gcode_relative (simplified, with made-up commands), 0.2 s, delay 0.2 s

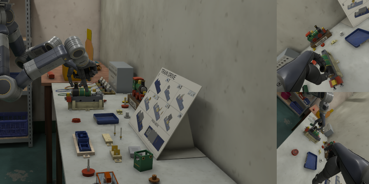R 471 -217 201, 30 14 -94, 21 96 21, 72, tips 15 -12 123, 15 106 124, 6 43 74, -10 40 67, -21 39 60. L 450 98 134, 0 -1 -100, -100 -4 0, 24, tips 15 -27 124, 23 -67 125, 7 -67 125, -10 -40 66, -22 -38 60. Base. Camera 269 -1730 517, 27 94 -22, 96 -27 5

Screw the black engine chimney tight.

T1 G91 G1 X0.0 Y0.0 Z0.0 A0.0 B0.0 C0.0 S71.6
T2 G91 G1 X0.2 Y0.5 Z-0.1 A-0.1 B-0.1 C5.9 S24.2
